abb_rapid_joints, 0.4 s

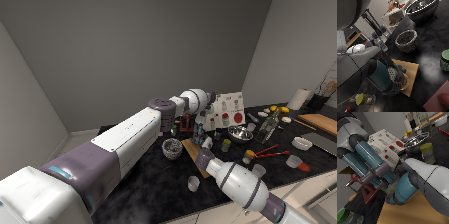R joints 57 27 -73 97 -15 -62 152, 787 55 956, 64 63 -45, 70 -71 0, 64, tips 23 16 153, 29 100 154, 5 102 154. L joints 94 3 -94 30 108 -115 -152, 787 59 1022, 0 -1 -100, 100 -1 0, 60, tips 27 -17 153, 30 -97 154, 4 -99 154. Torso joints 551. Base. Camera 136 32 1554, 80 31 -51, 37 -93 0
T_ROB_R: MoveAbsJ [56.7,26.6,-72.8,97.2,-15.5,-62.1,152.3], vmax, fine, tool0;
T_ROB_R: g_MoveTo 64.4;
T_ROB_R: Set_thumb [23.3,16.1,153.4];
T_ROB_R: Set_index [28.8,100.2,154.4];
T_ROB_R: Set_middle [5.2,101.5,154.2];
T_ROB_L: MoveAbsJ [94.3,3.3,-94.0,29.8,107.9,-114.9,-151.7], vmax, fine, tool0;
T_ROB_L: g_MoveTo 60.3;
T_ROB_L: Set_thumb [27.2,-17.1,153.3];
T_ROB_L: Set_index [30.0,-96.6,154.3];
T_ROB_L: Set_middle [4.2,-99.1,154.4];
Set_torso [550.8];
Set_base [0.0,0.0,0.0];

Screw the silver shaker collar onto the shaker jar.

T_ROB_R: MoveAbsJ [56.9,27.0,-73.0,97.2,-15.2,-60.6,152.0], vmax, fine, tool0;
T_ROB_R: g_MoveTo 47.4;
T_ROB_R: Set_thumb [20.3,55.3,144.3];
T_ROB_R: Set_index [29.9,74.4,150.5];
T_ROB_R: Set_middle [6.6,86.2,151.4];
T_ROB_L: MoveAbsJ [94.7,2.7,-95.8,29.7,107.8,-115.4,-154.9], vmax, fine, tool0;
T_ROB_L: g_MoveTo 45.3;
T_ROB_L: Set_thumb [16.6,-51.4,145.2];
T_ROB_L: Set_index [29.6,-76.1,150.4];
T_ROB_L: Set_middle [7.3,-83.0,150.9];
Set_base [-0.1,-0.1,0.0];
